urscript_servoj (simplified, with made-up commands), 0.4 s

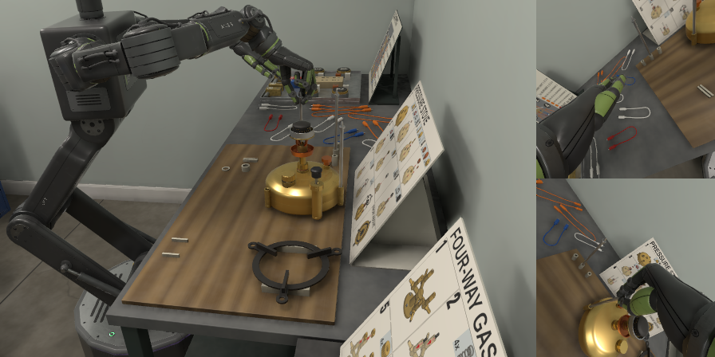R joints 107 45 -99 103 66 -70 54, 561 -183 238, 7 -12 -99, 99 15 5, 0, tips 15 40 124, 24 50 126, 6 55 125, -10 43 56, -22 42 51. L joints 79 49 -71 126 59 -87 62, 440 140 185, -4 1 -100, -98 20 4, 30, tips 55 -104 74, 27 -144 97, 5 -153 102, -18 -145 97, -40 -123 85. Torso joints 381. Base. Camera 492 -1297 601, -2 89 -46, 100 -1 -5
right: servoj([1.8673, 0.7770, -1.7363, 1.8051, 1.1508, -1.2154, 0.9384])
right: rq_move(255)
right: set_thumb([0.015, 0.040, 0.124])
right: set_index([0.024, 0.050, 0.126])
right: set_middle([0.006, 0.055, 0.125])
right: set_ring([-0.010, 0.043, 0.056])
right: set_little([-0.022, 0.042, 0.051])
left: servoj([1.3783, 0.8588, -1.2471, 2.2077, 1.0343, -1.5117, 1.0866])
left: rq_move(176)
left: set_thumb([0.055, -0.104, 0.074])
left: set_index([0.027, -0.144, 0.097])
left: set_middle([0.005, -0.153, 0.102])
left: set_ring([-0.018, -0.145, 0.097])
left: set_little([-0.040, -0.123, 0.085])
set_torso([0.381])
set_base([0.000, 0.000, 0.0000])

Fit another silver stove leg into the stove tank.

right: servoj([1.8747, 0.7741, -1.7748, 1.8134, 1.1404, -1.1911, 0.9630])
right: rq_move(254)
right: set_thumb([0.015, 0.047, 0.122])
right: set_index([0.023, 0.048, 0.124])
right: set_middle([0.006, 0.049, 0.122])
right: set_little([-0.022, 0.042, 0.052])
left: servoj([1.3805, 0.8585, -1.2456, 2.2074, 1.0372, -1.5133, 1.0861])
left: set_index([0.027, -0.143, 0.097])
left: set_middle([0.004, -0.152, 0.103])
set_torso([0.380])
set_base([0.000, 0.000, -0.0001])
